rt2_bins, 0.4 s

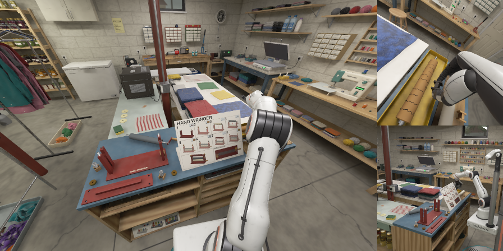R 684 -466 95, 13 1 -99, 14 -99 0, 13, tips 22 41 177, 22 88 179, 9 63 92, -14 60 82, -31 58 74. Base. Camera 27 141 676, 77 -12 -62, -16 -99 0

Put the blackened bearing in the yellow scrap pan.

0 128 127 92 128 130 128 255 128 128 128 128 128 128 128 128 128 128 128 128 128 128 128 128 128 128
